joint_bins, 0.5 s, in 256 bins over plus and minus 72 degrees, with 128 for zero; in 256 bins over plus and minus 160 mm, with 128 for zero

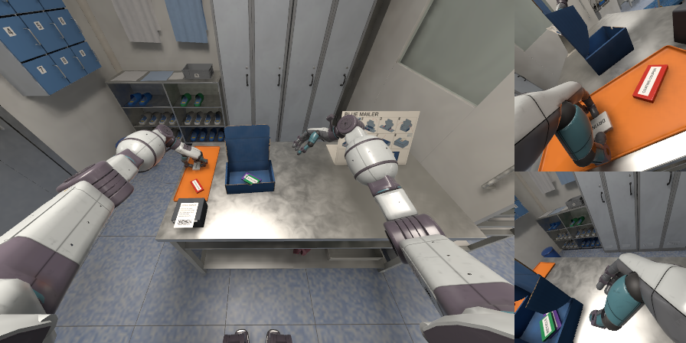R joints 49 29 -21 73 71 -73 24, 801 -210 963, -25 70 -67, 96 8 -27, 46, tips 21 24 153, 30 91 155, 6 91 154. L joints 70 29 -61 30 105 -73 -100, 823 352 807, 7 1 -100, -9 100 0, 19, tips 24 -30 133, 26 -86 135, 9 -54 87. Torso joints 554. Base. Head 0 48. Camera 127 0 1533, 67 0 -74, 0 -100 0

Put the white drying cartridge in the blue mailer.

128 128 128 127 128 128 128 100 128 128 128 128 128 128 128 128 128 129 134 129 142 126 126 138 9 128 128 128 128 129 128 128 128 124 128 128 128 128 128 128
